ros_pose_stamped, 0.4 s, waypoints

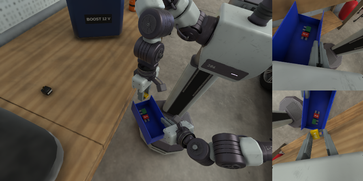R 369 -287 1006, 5 13 -99, 96 -28 1, 33. L 383 -173 918, -57 -58 -58, -71 70 0, 2. Camera 711 -260 1512, -57 -11 -81, -37 92 14
right_pose: {position: {x: 0.3693, y: -0.2872, z: 1.0062}, orientation: {x: -0.799, y: -0.598, z: -0.061, w: 0.037}}
right_gripper: {position: 0.0328}
left_pose: {position: {x: 0.3831, y: -0.1732, z: 0.9185}, orientation: {x: 0.343, y: -0.819, z: 0.178, w: 0.424}}
left_gripper: {position: 0.0018}

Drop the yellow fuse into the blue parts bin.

right_pose: {position: {x: 0.4033, y: -0.2207, z: 0.9682}, orientation: {x: -0.671, y: -0.734, z: -0.080, w: 0.072}}
right_gripper: {position: 0.0007}
left_pose: {position: {x: 0.3838, y: -0.1730, z: 0.9185}, orientation: {x: 0.343, y: -0.818, z: 0.179, w: 0.425}}
left_gripper: {position: 0.0000}
